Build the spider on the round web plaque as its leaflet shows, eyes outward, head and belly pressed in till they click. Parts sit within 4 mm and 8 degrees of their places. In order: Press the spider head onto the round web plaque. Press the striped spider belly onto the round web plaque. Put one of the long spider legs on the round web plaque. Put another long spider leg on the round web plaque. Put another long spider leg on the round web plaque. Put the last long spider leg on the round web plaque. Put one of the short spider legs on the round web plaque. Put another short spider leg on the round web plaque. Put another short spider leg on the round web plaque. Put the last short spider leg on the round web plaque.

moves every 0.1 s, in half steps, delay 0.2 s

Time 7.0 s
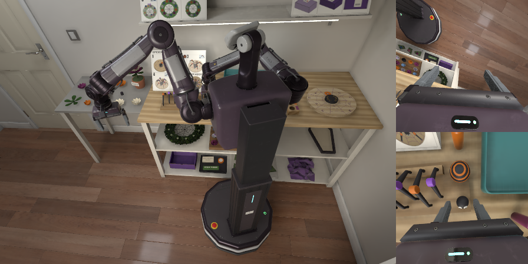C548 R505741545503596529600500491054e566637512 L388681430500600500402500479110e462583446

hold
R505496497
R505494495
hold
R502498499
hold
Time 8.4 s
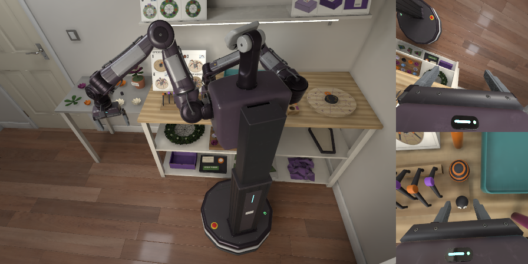C548 R505743545503596529600500491054e566639512 L388681430500600500402500479110e462583446

R502540499
R502528499
R501514498e500518500
Re502512501
hold
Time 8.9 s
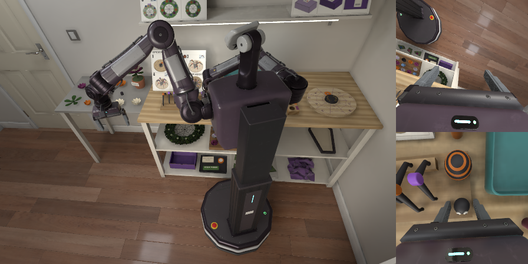C548 R505753545503596529600500491054e564645512 L388682430500600500402500479110e462584446

R502496499499500502460
R502498499499500502460
R502498499500500500460
hold
R503498497500500500460
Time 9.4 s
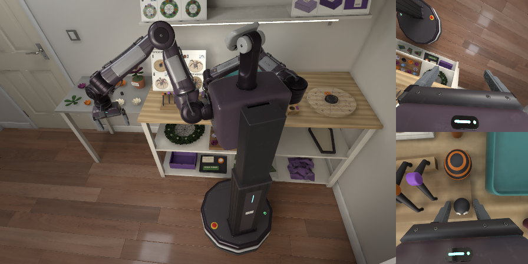C548 R505752546502596529600500491040e565646512 L388681430500600500402500479110e463584446

hold
hold
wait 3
R502484499e501506502
R504466499e515498506
R515446498e523482508
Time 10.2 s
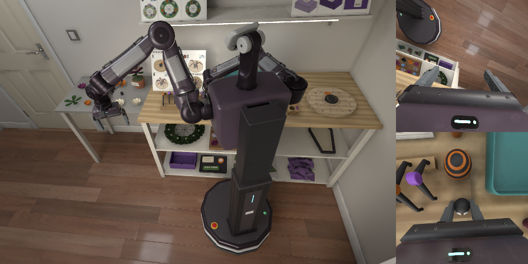C548 R505752545502596529600500491036e566646513 L388681430500600500402500479110e462583446

R535434495e539464510
R574444493e571456514
R613466488e604460515
R632484487
R634494488
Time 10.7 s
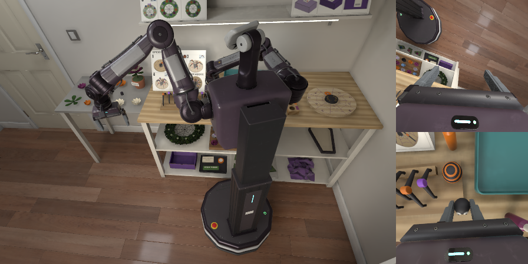C548 R516739544502596529600500491036e583636516 L388682430500600500402500479110e462583446

R634500488
R632500485
R632500485e620494468
R632500485e630510454
R632500487e634530440
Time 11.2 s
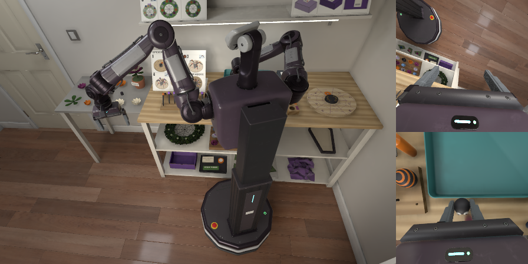C548 R553737541502596529600501491036e618633512 L388681430500600500402500479110e462583446

R634502488e630540423
R634502488e627548401
R634500486
R634500486
R632500487500500500500
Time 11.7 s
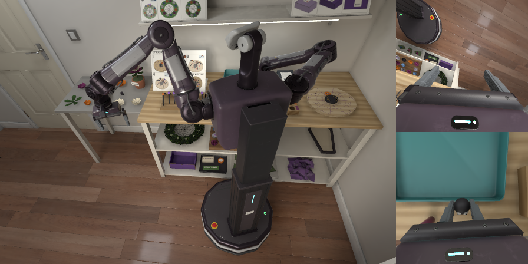C548 R589738538502596529600501491036e654643488 L388681430500600500402500479110e462583446

R632498487
R632500485
R632500487
R632500487
R632500487
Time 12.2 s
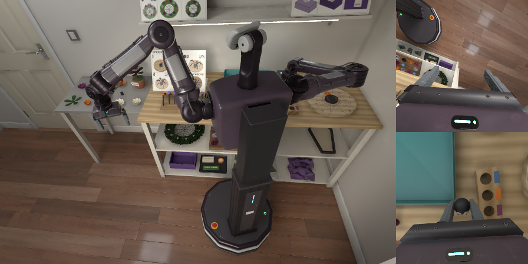C548 R626738534501596529600501491036e668654454 L388681430500600500402500479110e462583446

R632500485
R630498487e499510458
R630498487e498510468
R630498487e498506483
R630500487e500500500
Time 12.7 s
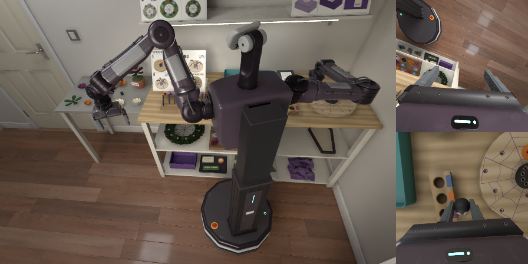C548 R662738531501596529600501492036e668658438 L388681430500600500402500479110e462583447

R630500487
R628502486
R617512487
R598522489
R558530492
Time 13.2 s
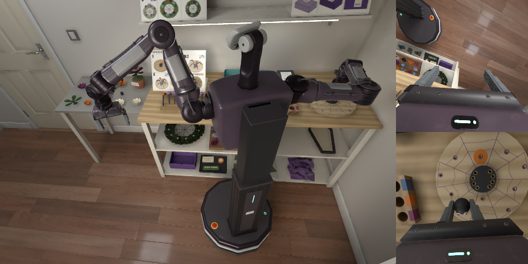C548 R698739528501596529600501492036e668656443 L389681430500600500402500479110e462583447

R519530497
R501518498
hold
hold
hold
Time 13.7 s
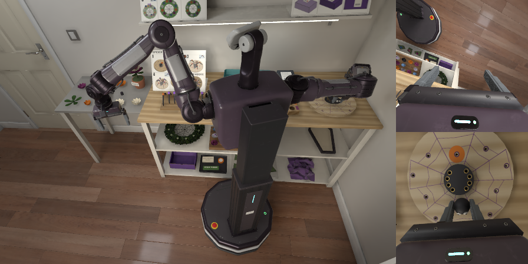C548 R709746527502596529600501491036e668654448 L389681431500600500402500479110e462583447

hold
hold
R496496499e500508500
R494496498
hold
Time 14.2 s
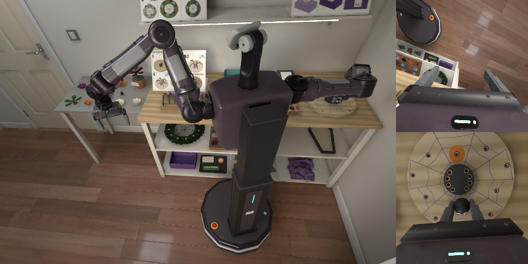C548 R709746527502596529600501491036e668655448 L389681430500600500402500479110e462583447

R497498497
hold
hold
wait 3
R498506499
R498512501500498500500
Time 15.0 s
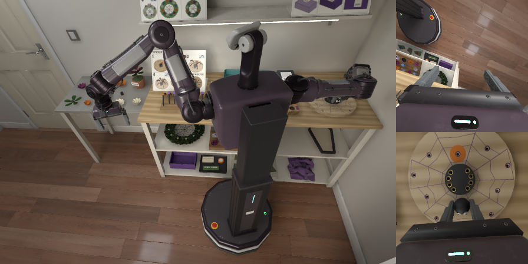C548 R708746527502596529600501491036e668656447 L389681430500600500402500479110e462583447

R498512501
R499512498
R499512498
R499514498
R499514498
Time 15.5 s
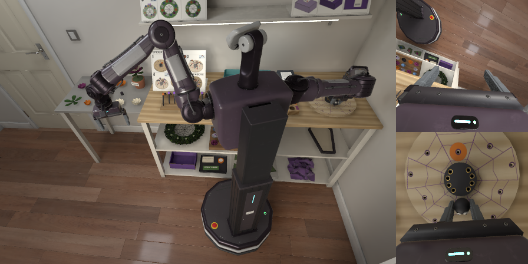C548 R708750527501596528600501492036e668655449 L389681430500600500402500479110e462583447

R499516498
R499518498500500500500
R499518498
R499514498
hold
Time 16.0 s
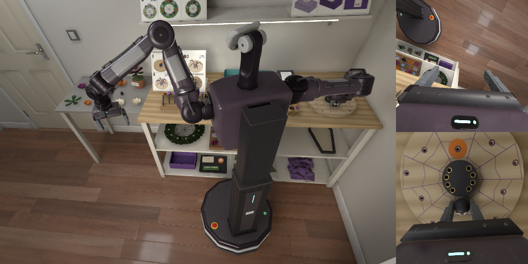C548 R708752527502596529600500492036e668655451 L388681430500600500402500479110e462583447

hold
hold
R499502496
R499496496
R499494496
R499494498
